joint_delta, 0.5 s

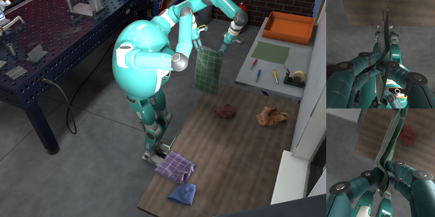R joints 104 22 -46 111 83 -111 171, 337 83 1160, 35 16 -92, 43 -90 0, 0, tips 0 -3 142, 12 8 145, -12 9 145. L joints 130 40 -113 64 148 -100 132, 457 96 1161, -34 -2 -94, 4 -100 1, 0, tips 0 5 146, 12 -6 148, -12 -6 147. Torso joints 485. Base. Camera 895 -1248 2078, -38 60 -70, 86 50 -4

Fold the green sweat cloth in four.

R500500500499500500500500t500516491i500486493m500484493 L499500500498500500499500t500486493i500513494m500510495 B504581485
